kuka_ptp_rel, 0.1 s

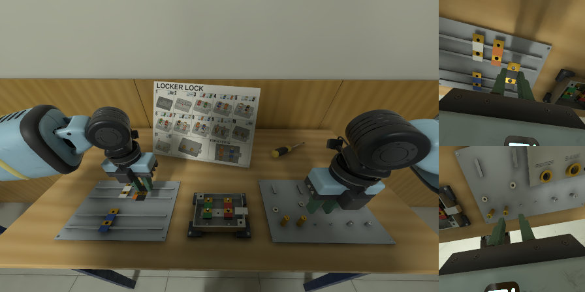R joints 135 59 -98 131 100 -89 71, 383 -241 102, 0 0 -100, 1 -100 0, 29. L joints 121 50 -91 115 92 -91 64, 464 226 69, 0 0 -100, -1 -100 0, 23. Torso joints 382. Base. Head 0 40. Camera 208 0 444, 77 0 -64, 0 -100 0

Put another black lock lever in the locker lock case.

L: PTP_REL {A1 0.03, A2 -3.36, A3 0.01, A4 -0.09, A5 0.08, A6 0.11, A7 3.28}
L: GRIP(16.0)
